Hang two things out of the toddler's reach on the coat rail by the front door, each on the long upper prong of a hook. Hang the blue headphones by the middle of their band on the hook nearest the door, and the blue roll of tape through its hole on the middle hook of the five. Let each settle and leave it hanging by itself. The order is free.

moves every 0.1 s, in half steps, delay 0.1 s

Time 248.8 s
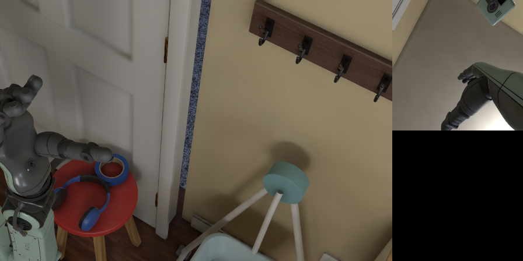C554 R477665369569432476435427521115t519487648i527625649m505626650r484626645e440811381

hold
R510508502501498503500t500503501i500496501m500496500r500496500
R526520504504494506500t500507501i500493501m500493500r500493500
R541532510506490511500t500510501i500490501m500490500r500490500
R552544514509486514500t500511500i500490500m500489500r500489500
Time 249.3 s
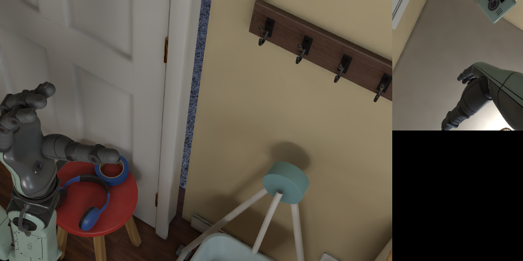C554 R481669369572434477437425517109t520492649i527619650m505621650r484621645e439812382

R561554520511484517500t500511500i500490500m500489500r500489500
R568562524510482519500t500511500i500490500m500489500r500489500
R568566529511482521500t500511500i500490500m500489500r500489500
R566568534511482521500t500506500i500499500m500499500r500495500
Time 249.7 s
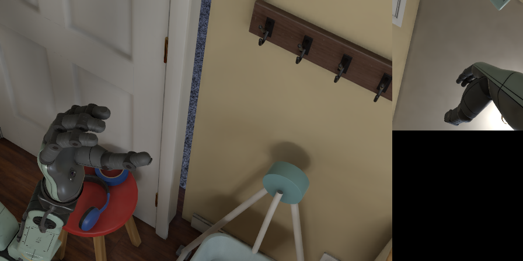C554 R495682374582446482446416504082t520506649i527606650m505607650r484607645e434817391

R560570539509482521500t501516500i500493500m500496500r500496500
R557570542509484521500t499500500i500500499
R553572545508484523500t500499500i500497500m500496500
R550574548508482523500t500495500
